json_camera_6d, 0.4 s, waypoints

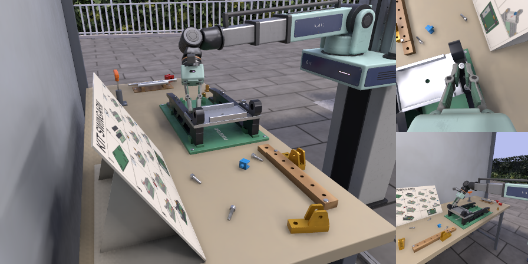R -11 -76 917, 6 97 -23, -100 5 -4, 12. Base. Camera 1237, -3 -90 -43
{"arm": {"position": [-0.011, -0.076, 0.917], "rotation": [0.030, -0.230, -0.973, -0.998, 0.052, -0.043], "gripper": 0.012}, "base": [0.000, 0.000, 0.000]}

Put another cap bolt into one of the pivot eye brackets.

{"arm": {"position": [-0.011, -0.073, 0.918], "rotation": [0.030, -0.229, -0.973, -0.998, 0.052, -0.043], "gripper": 0.000}, "base": [0.000, 0.000, 0.000]}
